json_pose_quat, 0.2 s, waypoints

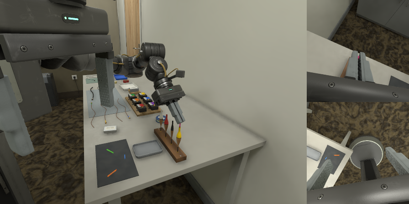R 457 21 1094, 0 0 -100, 0 -100 0, 110. L 503 373 920, 61 -35 -71, -49 -87 1, 3. Camera 622 -95 1187, -39 83 -39, 90 43 1
{"right": {"position": [0.457, 0.021, 1.094], "rotation": [0.001, 1.000, 0.001, 0.000], "gripper": 0.110}, "left": {"position": [0.503, 0.373, 0.920], "rotation": [0.098, 0.896, -0.232, 0.367], "gripper": 0.003}}

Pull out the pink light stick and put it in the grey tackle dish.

{"left": {"position": [0.502, 0.373, 0.935], "rotation": [0.096, 0.895, -0.232, 0.368], "gripper": 0.000}}
